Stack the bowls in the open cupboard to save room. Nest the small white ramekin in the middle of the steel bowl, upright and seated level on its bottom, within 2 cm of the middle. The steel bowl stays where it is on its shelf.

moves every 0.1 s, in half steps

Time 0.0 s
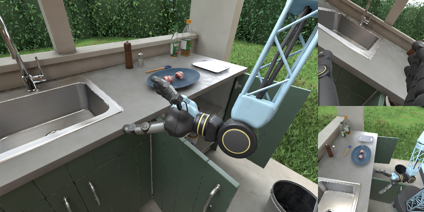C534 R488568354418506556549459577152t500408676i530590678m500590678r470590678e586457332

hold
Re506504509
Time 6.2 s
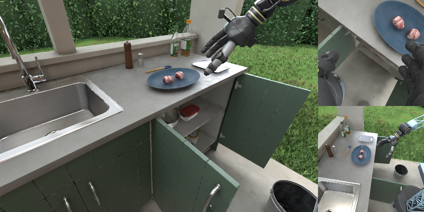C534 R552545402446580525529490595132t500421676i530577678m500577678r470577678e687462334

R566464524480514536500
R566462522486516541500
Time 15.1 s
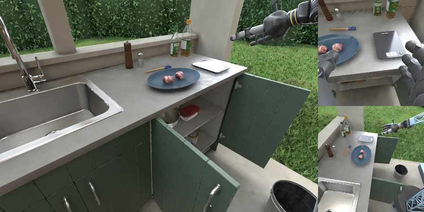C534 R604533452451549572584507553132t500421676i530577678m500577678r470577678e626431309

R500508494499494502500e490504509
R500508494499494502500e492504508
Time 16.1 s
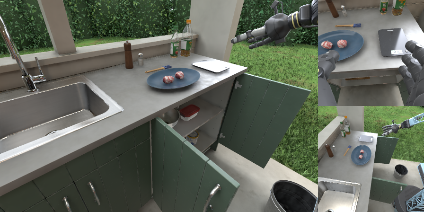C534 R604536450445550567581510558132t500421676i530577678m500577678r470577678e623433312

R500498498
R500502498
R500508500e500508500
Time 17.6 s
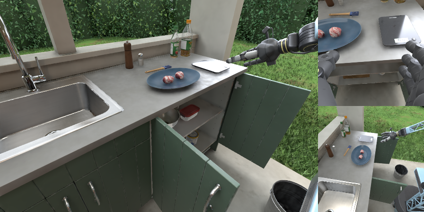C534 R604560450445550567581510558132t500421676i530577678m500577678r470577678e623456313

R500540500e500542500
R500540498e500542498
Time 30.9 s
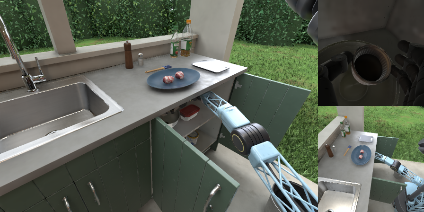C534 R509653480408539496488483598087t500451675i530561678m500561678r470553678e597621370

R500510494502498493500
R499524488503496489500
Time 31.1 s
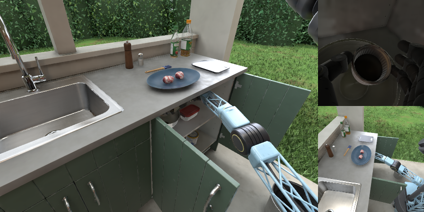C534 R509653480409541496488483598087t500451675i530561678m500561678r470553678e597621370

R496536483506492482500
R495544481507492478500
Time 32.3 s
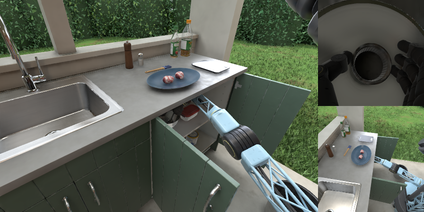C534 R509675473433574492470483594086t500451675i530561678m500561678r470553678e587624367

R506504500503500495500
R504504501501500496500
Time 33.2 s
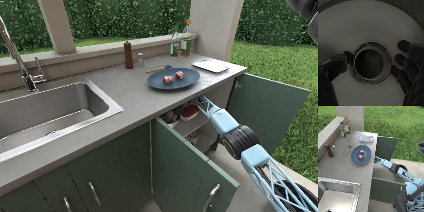C534 R510676473434575493470483594088t500449676i530561678m500561678r470553678e586623366

Rr500501500
Ri500501500m500501500
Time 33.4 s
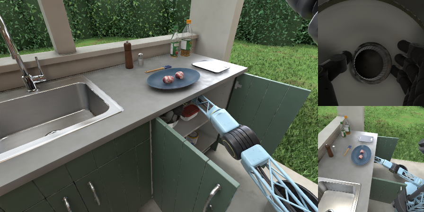C534 R510676473435575493470483594088t500449675i530561678m500561678r470554678e586623366

Rt500501500i500502500m500502500r500502500
Rt500499500
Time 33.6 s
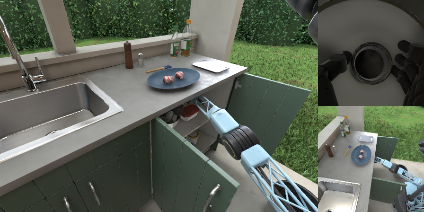C534 R510676473435575493470483594089t500449675i530561678m500561678r470555678e586623366

Rt500497500i500504500m500504500r500503500
Rt500496500r500504500
Rt500496500i500502500m500502500r500503500
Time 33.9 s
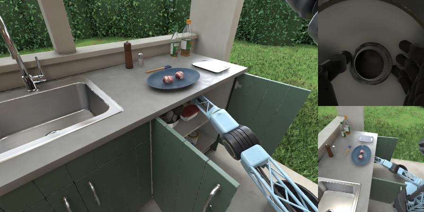C534 R510676473435575492470483594092t500448675i530564678m500564678r470556678e586624367

Ri500499500m500499500r500501500
R500498500t500497499i500498500m500498500
R499494502501502504500i500497500m500497500e493494498
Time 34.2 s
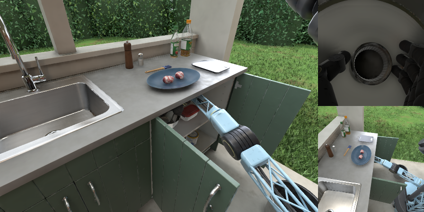C534 R510676473435575492470483594095t500446676i530564678m500564678r470558678e586624367

R500490506500504508500i500497500m500497500
R499484504500506515500i500497500m500497500
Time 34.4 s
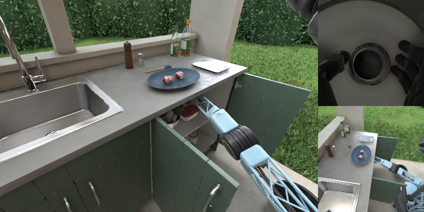C534 R510676473433574493471483594095t500444675i530563678m500563678r470558678e586623366

R499476504497506521500t500498501i500497500m500497500
R501462498494508524500t500499501i500497500m500497500
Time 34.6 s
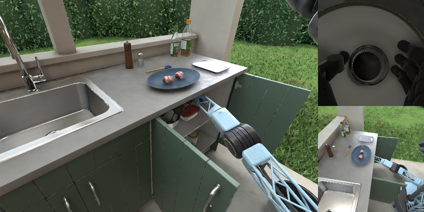C534 R509674474429570494474481595094t500443675i530561678m500561678r470558678e587619365

R514456497490510527500t500497501i500497500m500497500
R526444489488510528500i500498500m500498500
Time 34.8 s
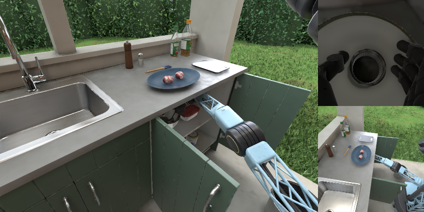C534 R510668473421561495480482596094t500442676i530559678m500559678r470558678e589614364

R542446485487510524500
R552446478489508521500e530430480
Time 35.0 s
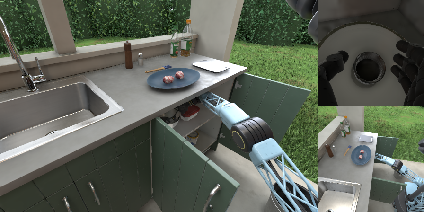C534 R514663472416554495485485598094t500441676i530558678m500558678r470558678e592607363

R563450472490504517500e531434478
R569460464492500510500e531436476
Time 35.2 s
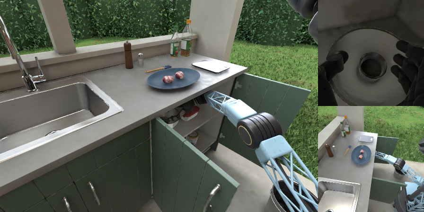C534 R520658469412548496488487598094t500440676i530558678m500558678r470558678e595599360

R574464456493498506500e532436473
R578470451496498499500e529434470
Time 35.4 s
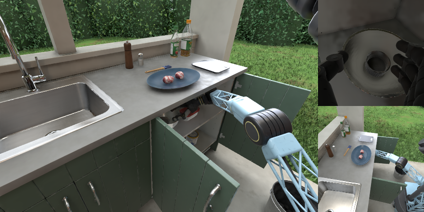C534 R528654465411545495489489599094t500440676i530558678m500558678r470558678e599592357

R580478449497496495500e525440467
R577482445498494490500e521446468
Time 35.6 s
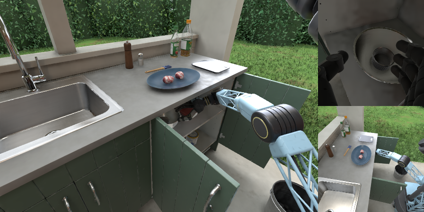C534 R536651459411546494488490599094t500440676i530558678m500558678r470558678e601585353

R576490443495492489500e517452469
R573494446495492487500
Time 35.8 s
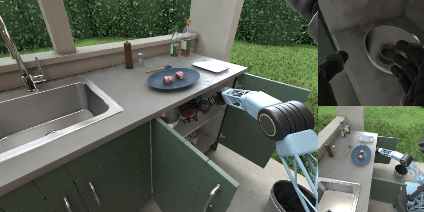C534 R544650453413549492486491599094t500440676i530558678m500558678r470558678e603579349

R566498452497492488500
R550498462498492490500
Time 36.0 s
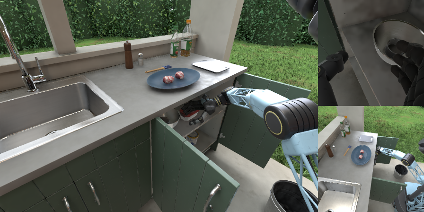C534 R551650448415552490484493598094t500440676i530558678m500558678r470558678e605575346

R536498472498494492500
R519500487499496494500
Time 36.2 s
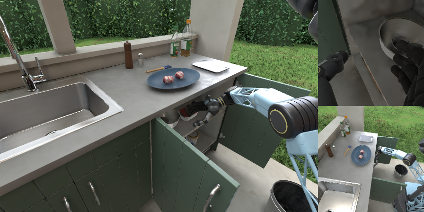C534 R555650445417554488482494598094t500440676i530558678m500558678r470558678e606573345

R509500496
hold
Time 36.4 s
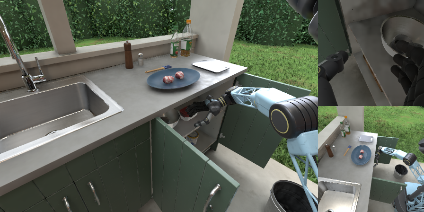C534 R556650444417555487481495598094t500440676i530558678m500558678r470558678e607572344

hold
hold
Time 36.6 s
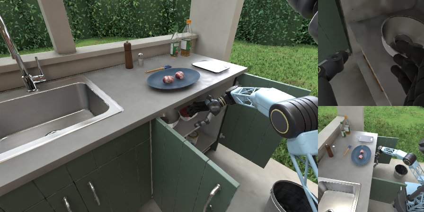C534 R556650444417555487481495598094t500440676i530558678m500558678r470558678e607573345

hold
hold
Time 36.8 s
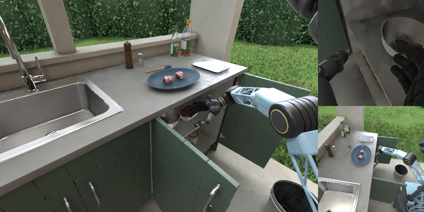C534 R556650444417555487481495598094t500440676i530558678m500558678r470558678e607573345

hold
hold
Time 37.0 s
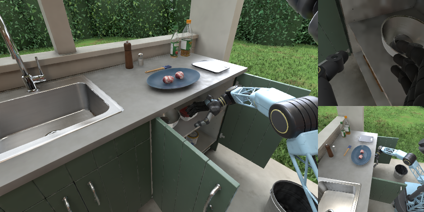C534 R556650444417555487481495598094t500440676i530558678m500558678r470558678e606573345

hold
hold
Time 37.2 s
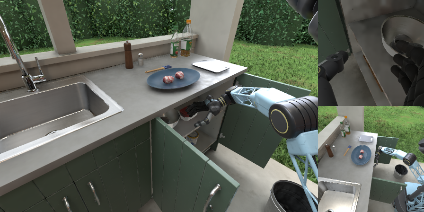C534 R556650444417555487481495598094t500440676i530558678m500558678r470558678e606573345

done
